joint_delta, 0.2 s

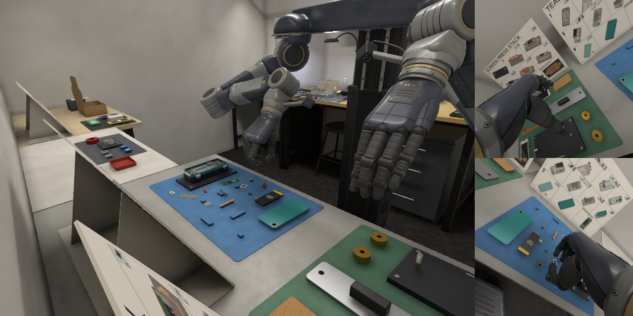R joints 39 60 -100 134 23 -101 82, 346 -79 72, -1 0 -100, 100 7 -1, 7, tips 18 31 106, 18 63 108, 6 43 74, -10 40 66, -21 39 59. L joints 59 55 -47 123 48 -110 27, 430 268 192, 0 0 -100, -100 0 0, 96, tips 15 12 123, 21 -106 124, 4 -106 125, -13 -107 122, -28 -104 102. Torso joints 529. Base. Camera 836 436 386, -57 -73 -38, -77 63 -5

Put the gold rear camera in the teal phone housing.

R505464422465421510553501t500500500i500499500m500500501r500500500l501500500 L501498499501499501499500 T501 B500500500
